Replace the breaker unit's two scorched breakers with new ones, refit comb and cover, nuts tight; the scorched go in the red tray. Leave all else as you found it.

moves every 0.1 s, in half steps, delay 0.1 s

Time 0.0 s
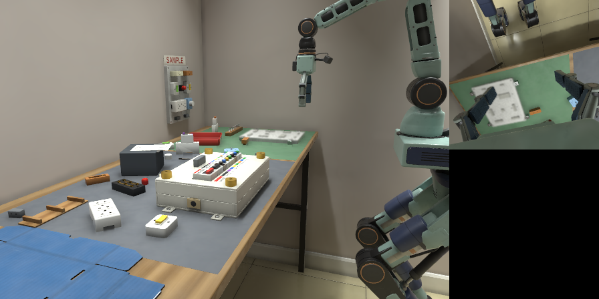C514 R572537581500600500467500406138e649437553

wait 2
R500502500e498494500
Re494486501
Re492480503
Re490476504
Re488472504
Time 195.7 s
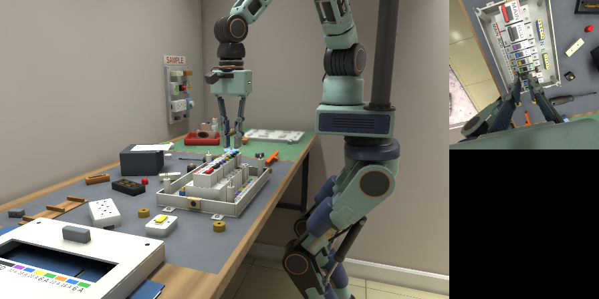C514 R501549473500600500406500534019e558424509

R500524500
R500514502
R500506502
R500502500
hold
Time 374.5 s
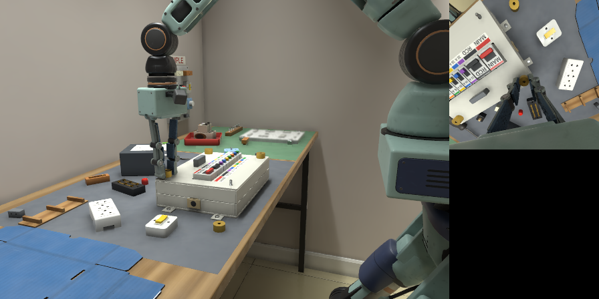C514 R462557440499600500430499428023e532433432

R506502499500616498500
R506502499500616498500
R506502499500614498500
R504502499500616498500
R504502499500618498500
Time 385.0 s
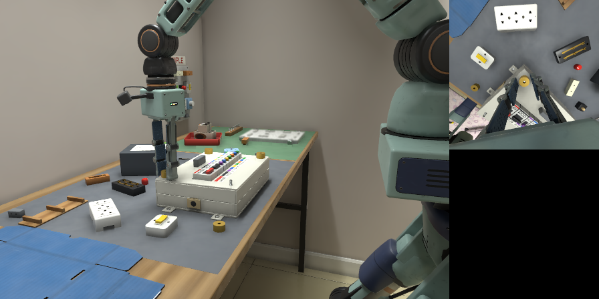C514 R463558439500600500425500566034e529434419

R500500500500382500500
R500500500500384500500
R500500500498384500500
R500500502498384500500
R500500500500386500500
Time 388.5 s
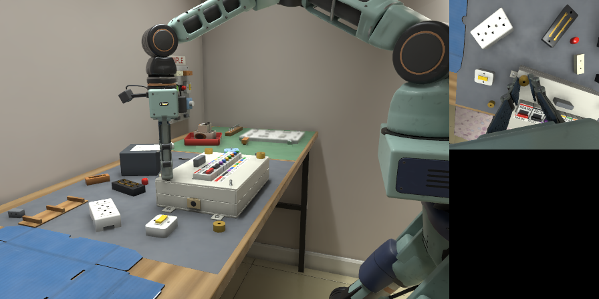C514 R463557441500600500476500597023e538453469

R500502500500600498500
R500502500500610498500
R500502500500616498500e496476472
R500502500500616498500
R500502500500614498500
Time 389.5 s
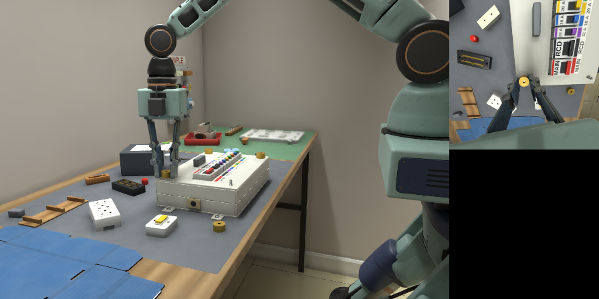C514 R462557440499600500597501476023e536440452

R502502502499616496500
R502502502501616496500
R504502499499616496500
R504502499500616498500
R504502499500614498500
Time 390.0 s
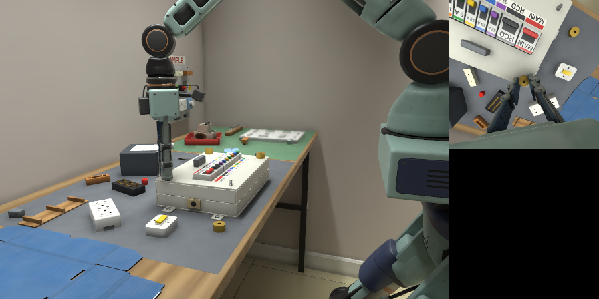C514 R462557440499600500522500403023e533436442

R504502499500618498500
R504502499500618498500e491496469
R504502499500616498500
R504502499500616498500
R504502499500618498500
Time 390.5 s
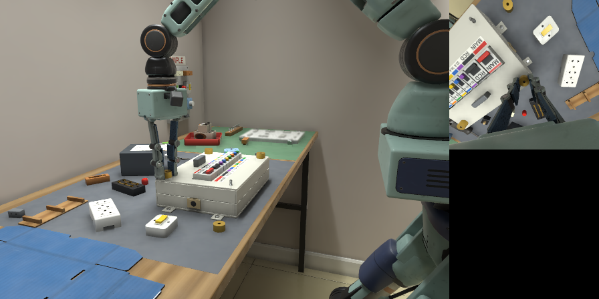C514 R462558440499600500424500434023e532434432

R504502497500618498500
R502502498500616498500
R502502498500616498500
R502502498500616498500
R502502498500614498500e491504469
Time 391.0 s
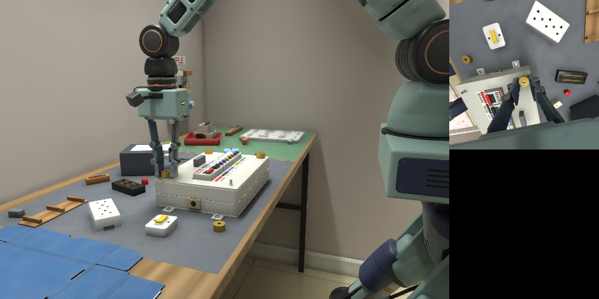C514 R462558440499600500408499539023e529434422

R502502498500614498500
R502502500500616500500
R500502500500606500500
R500502500500582500500
R500502500500554500500
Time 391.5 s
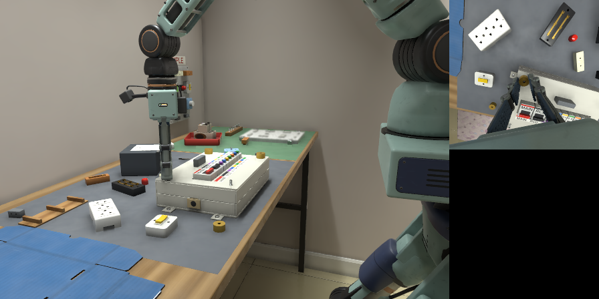C514 R463558439499600500488500599023e527435412

R500502500500524500500
hold
hold
R500500500500498500510
hold
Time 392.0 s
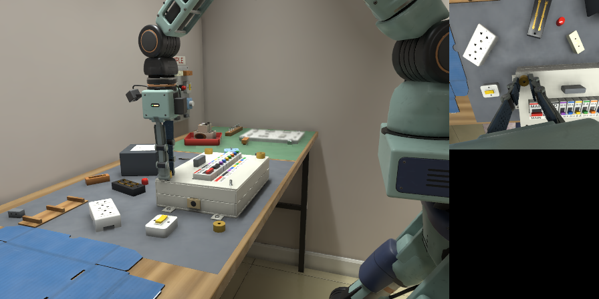C514 R463558439500600500513500599023e527436410

hold
hold
R500500502500494500500
R500500502500468500500
R500502500500438500500
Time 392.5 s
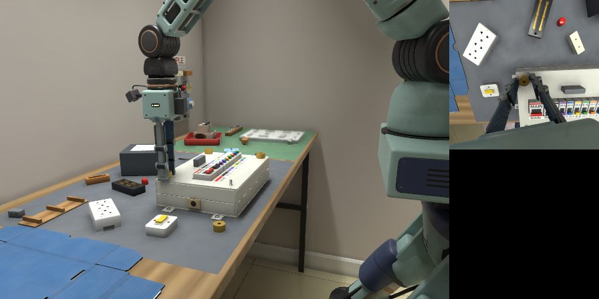C514 R463558439500600500511500599033e527436410

R500502498500410498500
R502502500500392498500
R500502502500384500500
R500502502500384500500
R500502500500386500500e511498545
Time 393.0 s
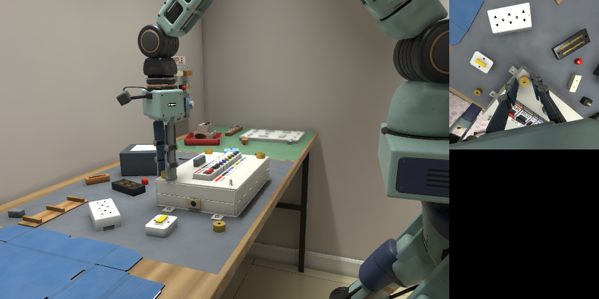C514 R463558439500600500433500574033e528434417

R500502500498382500500
R500502502498382500500
R500502502500384500500
R500502502500384500500
R500502500498384500500
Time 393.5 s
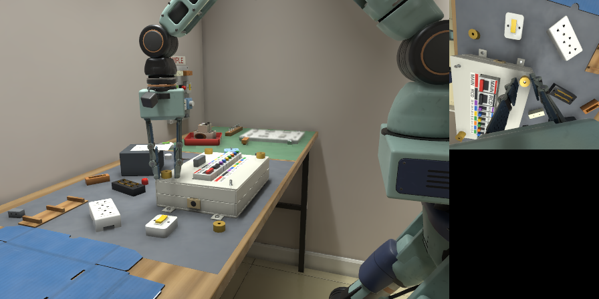C514 R463558440500600500403500475033e531434428

R500500498498382500500
R498500500500384500500
R500502500500384500500
R500500500498384500500
R500500500498382500500
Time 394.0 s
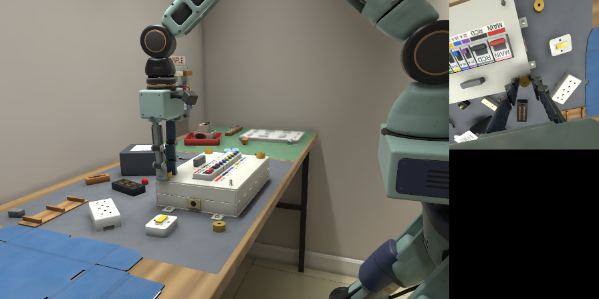C514 R463558440500600500478500402033e532435438

R500500500500382502500
R500500498500384502500
R500500498500384500500
R500502500500384500500e507520545
R500500502498382500500
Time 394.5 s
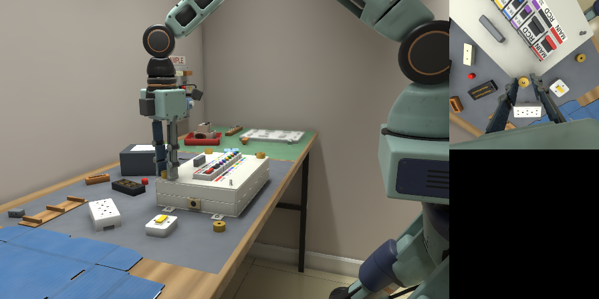C514 R463558440500600500577500436033e534438447

R500500502498384500500
R500500500500384502500
R500500498500384502500
R500500500500384500500
R498500500498384500500
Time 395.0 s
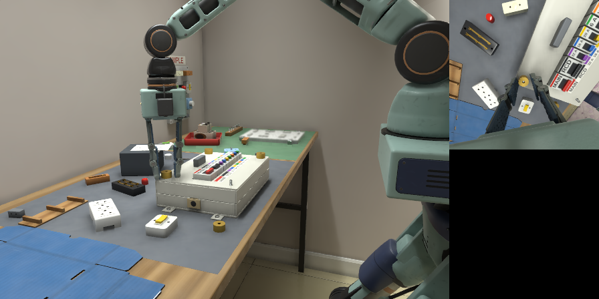C514 R463558440500600500592500540033e536444458

R500500500498382502500
R502500500500382502500
R500500500500386502500
R500500500500408500500
R500500500500430500479e501524522
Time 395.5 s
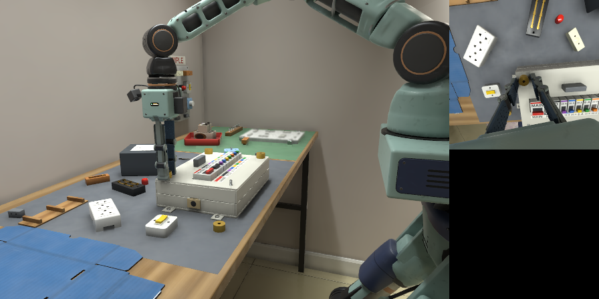C514 R463557441500600500508500600033e538450467

R500500500500460500500
hold
hold
hold
hold
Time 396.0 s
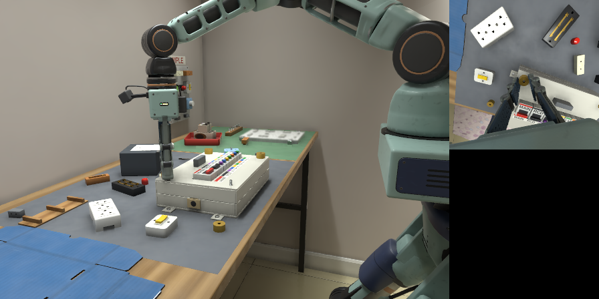C514 R463557441500600500475500597024e538454470

R500500500500506500500
R500500500500532500500
R500500500500562500500
R500500500500590500500
R500502500500608498500
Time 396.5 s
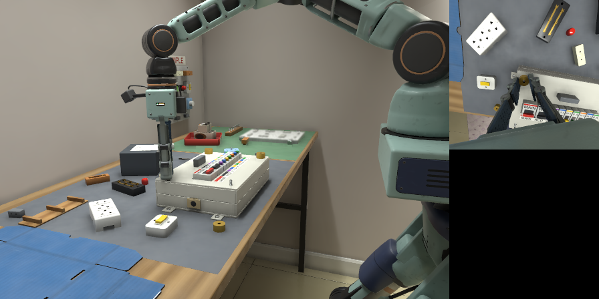C514 R463557441500600500498500600024e538452468

R500502500500616498500
R500502500500618498500e495476470
R500502500502616498500
R500502502502618498500
R500502502502616498500
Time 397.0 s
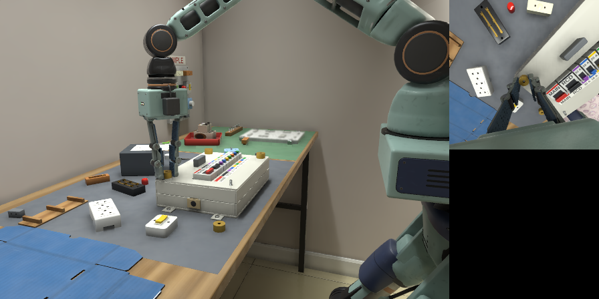C514 R463557440500600500587501550024e536444459

R502502502502618498500
R502502502502616498500
R502502502499616496500e491486469
R502502502499616496500
R504502501499618496500
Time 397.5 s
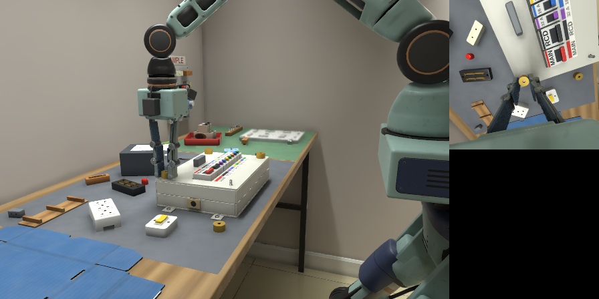C514 R462558440499600500585501447024e535438449

R504502501499618496500
R504502501499618496500
R504502501499616496500
R506502499499614496500e491496469
R506502499499616496500
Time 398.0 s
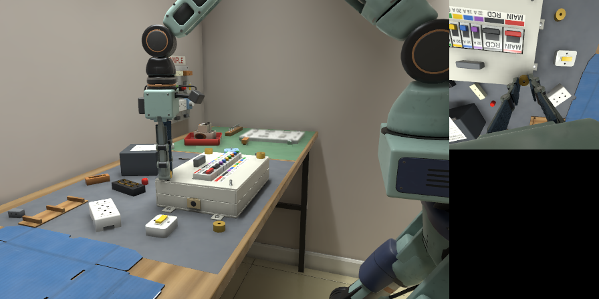C514 R462558440499600500501500400023e533435439

R506502499500616498500
R506502497500616498500
R504502497500614498500
R504502497500614498500
R504502497500614498500
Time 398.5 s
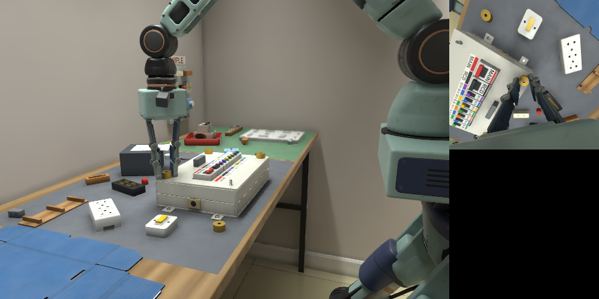C514 R462558440499600500407499463023e531434429

R504502497500616498500
R502502498500618498500e493502469
R502502498500620498500
R502502498500618500500
R502500498500618500500
